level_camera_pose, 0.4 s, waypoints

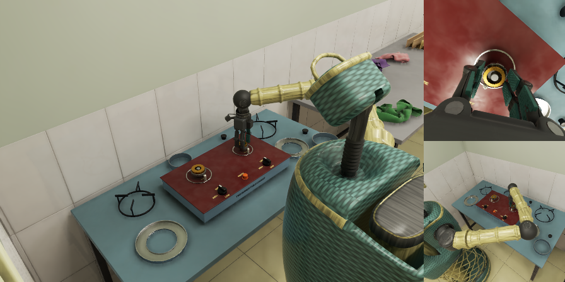R 97 953 1407, -1 100 0, 53 0 85, 48. Base. Camera 1080, -3 56 83, 100 6 0
R524738602499600500553500585048 B500500500

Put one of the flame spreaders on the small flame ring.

R524738602499600500553500585057
